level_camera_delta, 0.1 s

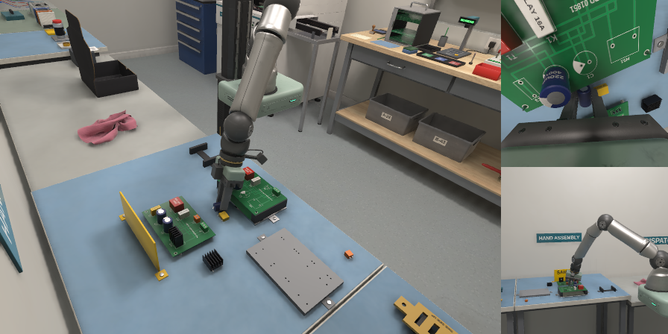R -36 613 657, -15 95 -28, 38 -21 -90, 23. Base. Camera 1485, 4 59 81, 100 -7 0

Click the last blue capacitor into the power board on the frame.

R500500500500500500477 B500500500
